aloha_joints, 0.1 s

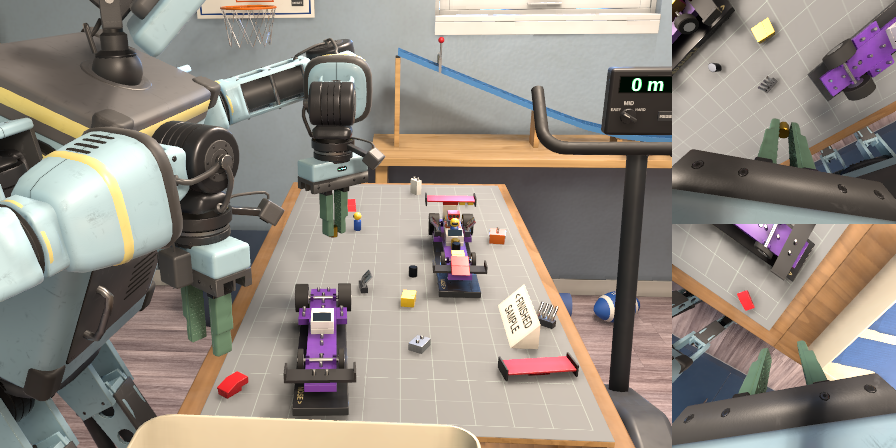R joints 124 70 -85 137 104 -98 10, 333 -283 143, 0 -1 -100, 85 -53 0, 38. L joints 130 41 -98 125 -77 86 42, 380 146 124, 0 0 -100, -66 -75 0, 14. Torso joints 438. Base. Camera 632 -934 528, -21 92 -34, 98 22 -1
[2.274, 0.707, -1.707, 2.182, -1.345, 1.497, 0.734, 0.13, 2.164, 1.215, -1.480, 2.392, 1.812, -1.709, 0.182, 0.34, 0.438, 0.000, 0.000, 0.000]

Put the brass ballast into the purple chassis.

[2.251, 0.512, -1.663, 2.029, -1.332, 1.502, 0.651, 0.00, 2.164, 1.216, -1.480, 2.392, 1.813, -1.708, 0.181, 0.34, 0.438, 0.000, 0.000, 0.000]
